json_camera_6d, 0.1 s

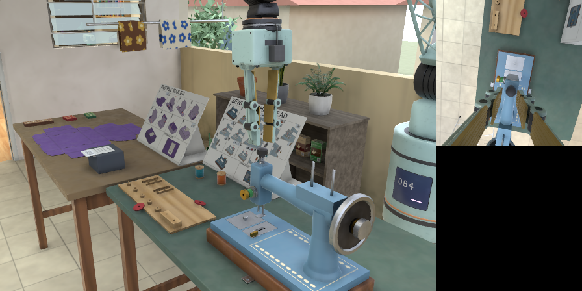R 105 -30 973, 2 98 22, 82 -14 56, 35. Base. Camera 610, -1 -95 -32
{"arm": {"position": [0.105, -0.030, 0.973], "rotation": [-0.577, -0.163, 0.801, 0.817, -0.143, 0.559], "gripper": 0.035}, "base": [0.000, 0.000, 0.000]}

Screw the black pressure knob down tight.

{"arm": {"position": [0.107, -0.028, 0.974], "rotation": [-0.729, -0.197, 0.655, 0.684, -0.224, 0.694], "gripper": 0.035}, "base": [0.000, 0.000, 0.000]}
